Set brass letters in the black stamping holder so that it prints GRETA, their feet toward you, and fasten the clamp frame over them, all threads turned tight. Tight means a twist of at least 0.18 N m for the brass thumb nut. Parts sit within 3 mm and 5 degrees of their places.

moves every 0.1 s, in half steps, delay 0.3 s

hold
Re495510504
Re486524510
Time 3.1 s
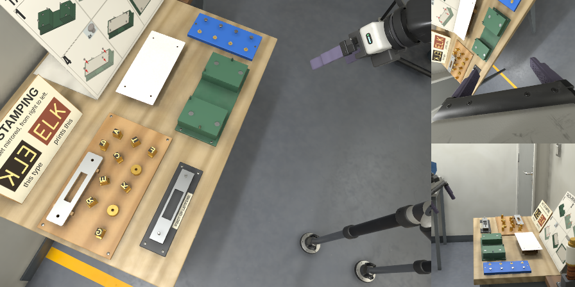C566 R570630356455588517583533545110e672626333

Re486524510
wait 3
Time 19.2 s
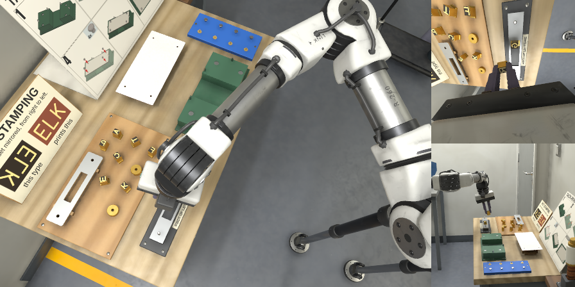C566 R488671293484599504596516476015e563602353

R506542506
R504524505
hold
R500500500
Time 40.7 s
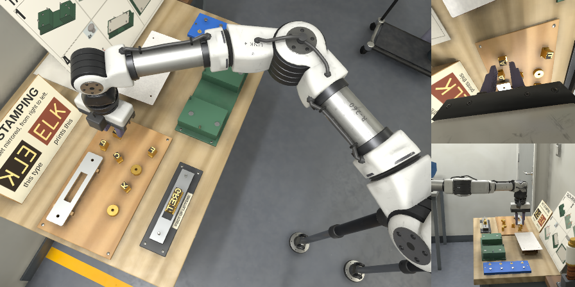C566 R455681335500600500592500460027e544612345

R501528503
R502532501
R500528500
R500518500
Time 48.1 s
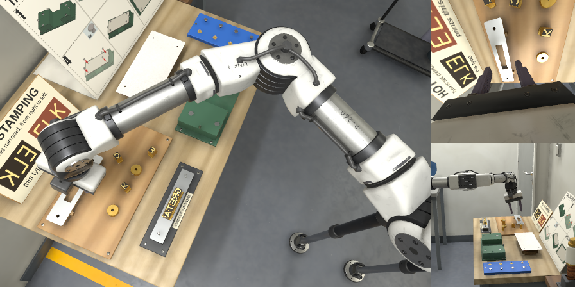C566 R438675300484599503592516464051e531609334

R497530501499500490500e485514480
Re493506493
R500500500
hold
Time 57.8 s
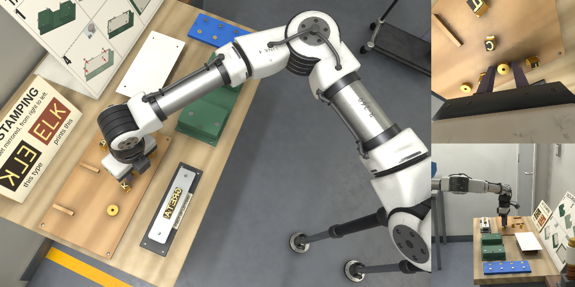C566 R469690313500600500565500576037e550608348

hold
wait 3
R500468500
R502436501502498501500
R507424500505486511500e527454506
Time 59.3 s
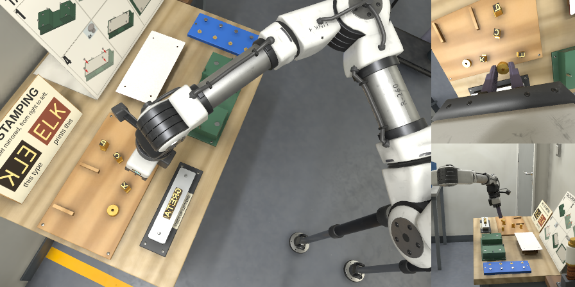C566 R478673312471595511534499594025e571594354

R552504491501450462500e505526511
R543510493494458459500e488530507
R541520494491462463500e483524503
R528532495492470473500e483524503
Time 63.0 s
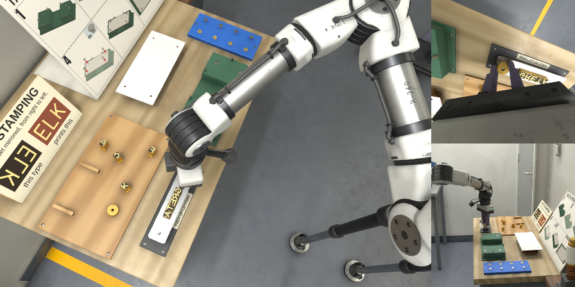C566 R499683309500600500497500400025e571592353

R502500501500622500500
R502500501500622500500e502500501
R502500501500622500500e504514505
R502500501500622500500
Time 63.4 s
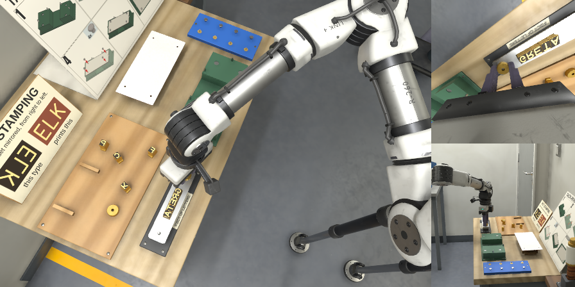C566 R499683309500600500420500441025e571592353

R502500501500622500500e499492497
R502500501500614500500e497480493
R500500500500574500500
hold
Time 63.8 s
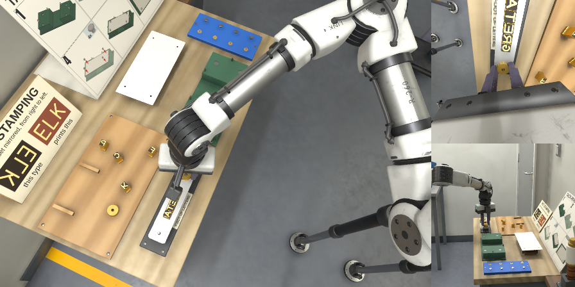C566 R499683309500600500403500525025e571593354

hold
R502500501500500500500
R502500501500500500510
R500500500500500500508
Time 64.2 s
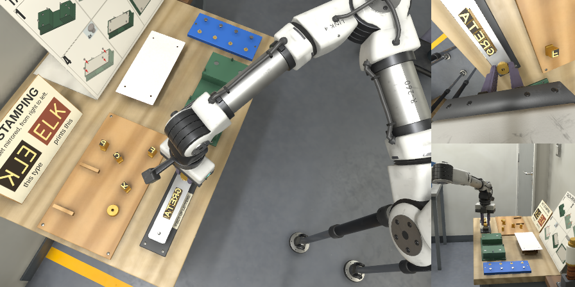C566 R499683309500600500423500564025e571591353

hold
hold
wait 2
R500500500500492500500
R500500500500450500500
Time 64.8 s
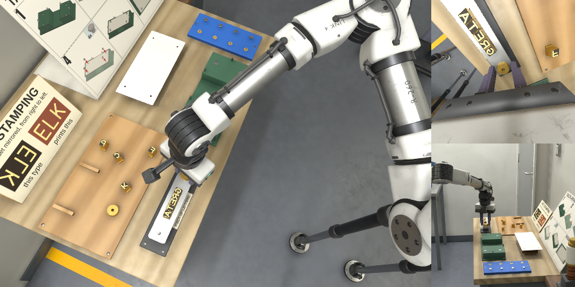C566 R499683309500600500423500564033e571591353

R500500500500404500500e504514505
R500500500500382500500
R500500500500378500500e504514505
R500500500500378500500
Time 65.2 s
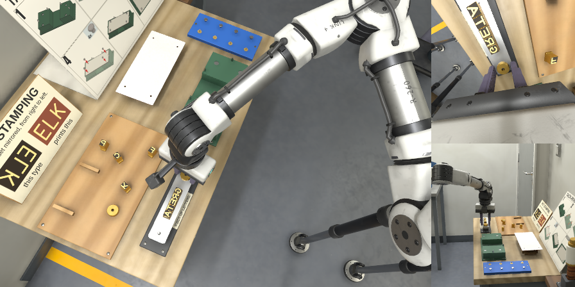C566 R499683309500600500406500533033e571593354

R500500500500378500500e502514504
R500500500500378500500
R501500503502378501500e501514503
R500502500502378501500
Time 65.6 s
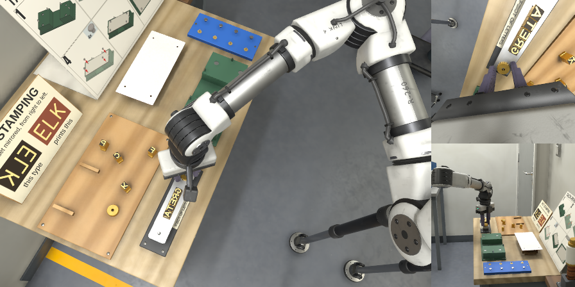C566 R499683309500600500415500447033e572597355

R500500500500378500500e499512502
R500500500500378500500
R500500500500378500500e503506502
R500500500502378501500
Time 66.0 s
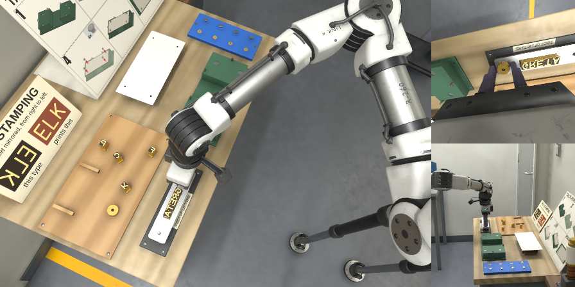C566 R499683309500600500488500401033e573600356

R500500500502378501500e500504500
R500500500500378500500
R500500500500378500500e497512501
R500500500502378501500
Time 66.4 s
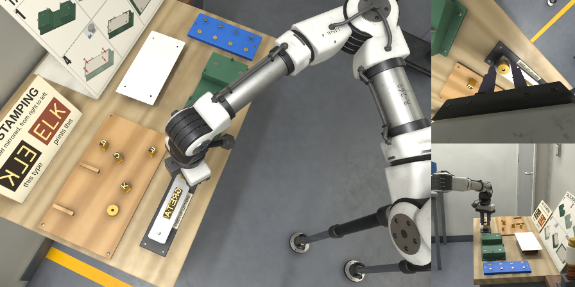C566 R499683309500600500570500429033e573602356

R500500500502378501500e497508501
R500500500500378500500
R500500500500378500500e500504500
R500502500502378501500
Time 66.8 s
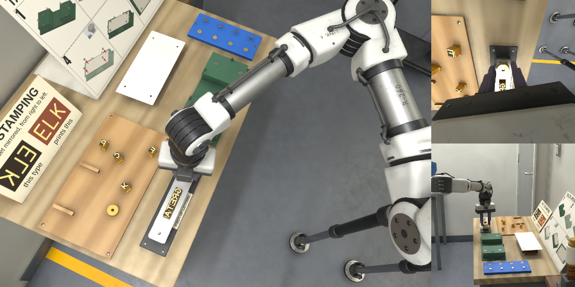C566 R499683309500600500599500511033e574604357

R500500500502386501468e500504500
R500500500500428500500
R500500500500472500500
hold
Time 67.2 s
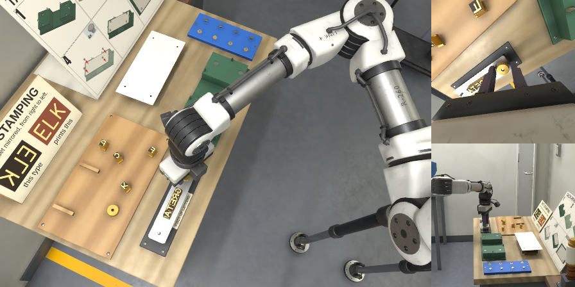C566 R499683309500600500555500583033e574606357

hold
hold
R502500501500510500500
R502500501500550500500
R502500501500596500500e497492498
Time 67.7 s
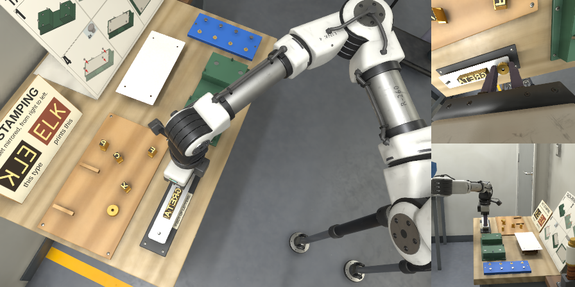C566 R499683309500600500544500590025e574606357

R502500501500618500500
R502500501498624499500e498486496
R502500501498624499500
R502500501500624500500
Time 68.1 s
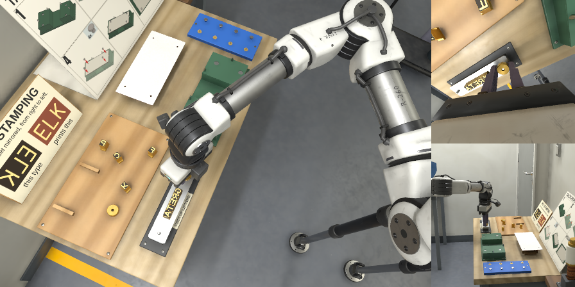C566 R499683309500600500580500561025e574605357

R502500501500624500500e495492497
R502500501498624499500e495488497
R502500501498624499500
R502500501498624499500e498488496
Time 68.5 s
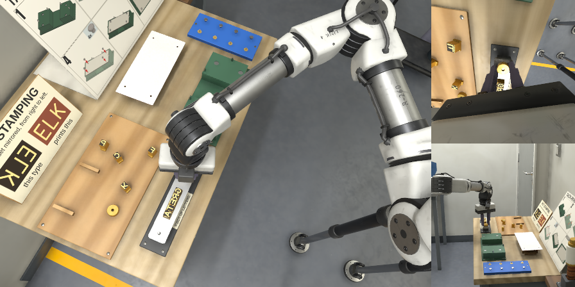C566 R499683309499600500597501475025e574603357

R502500501498624499500
R502500501501624498500e495488497
R502500501499624497500e493486496
R501500503498624499500
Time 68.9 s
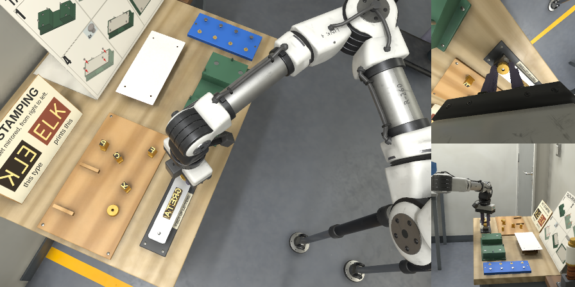C566 R499683309499600500541500409025e573601356

R501500503500624500500e496486495
R501500503500624500500
R501500503500624500500e501480496
R501500503500624500500
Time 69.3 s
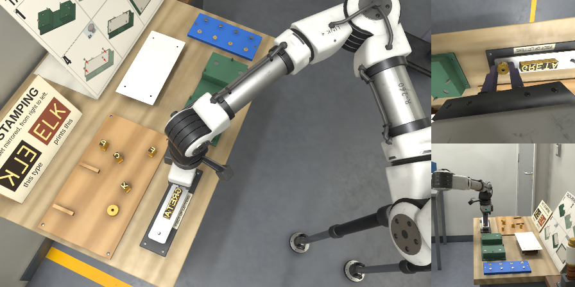C566 R499683309500600500454500411025e572598355

R501500503500624500500e501480496
R501500503500624500500
R501500503500624500500e497480493
R501500503500616500500
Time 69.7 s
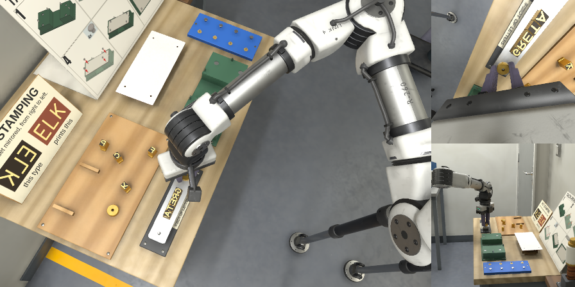C566 R499683309500600500402500481025e572595354

R501500503500574500500
hold
hold
hold
